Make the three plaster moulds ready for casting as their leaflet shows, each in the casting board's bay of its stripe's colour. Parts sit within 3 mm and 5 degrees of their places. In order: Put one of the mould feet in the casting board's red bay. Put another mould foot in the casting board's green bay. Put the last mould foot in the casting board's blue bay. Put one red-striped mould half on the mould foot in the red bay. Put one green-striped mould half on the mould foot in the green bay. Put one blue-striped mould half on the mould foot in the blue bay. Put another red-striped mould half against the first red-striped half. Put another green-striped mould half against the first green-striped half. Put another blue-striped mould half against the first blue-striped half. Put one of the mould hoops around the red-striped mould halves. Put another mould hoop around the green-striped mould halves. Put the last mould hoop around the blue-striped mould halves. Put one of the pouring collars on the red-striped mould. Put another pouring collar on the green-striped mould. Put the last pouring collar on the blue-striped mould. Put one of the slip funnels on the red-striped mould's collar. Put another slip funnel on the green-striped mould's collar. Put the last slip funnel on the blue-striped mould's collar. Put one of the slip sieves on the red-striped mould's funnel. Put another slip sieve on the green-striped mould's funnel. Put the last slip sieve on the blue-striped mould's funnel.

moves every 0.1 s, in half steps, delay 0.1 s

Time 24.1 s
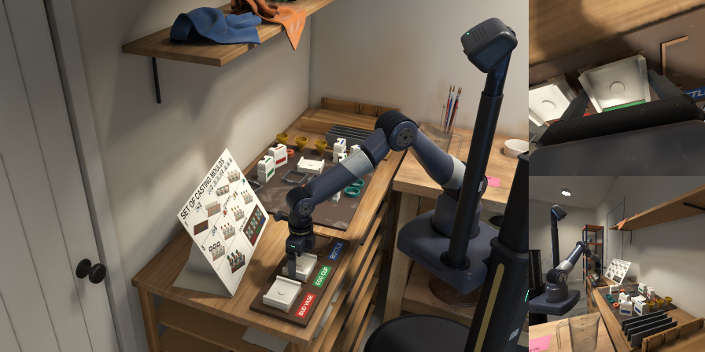C531 R525762552502600500542499591110e592659575

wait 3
R500498502
R501498504
hold
hold
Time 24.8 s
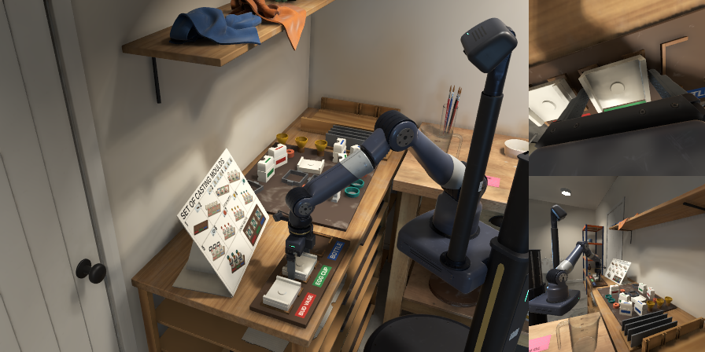C531 R525761552502600500542499591110e592659576

hold
R500480500
R500456502
R502426510500502500500
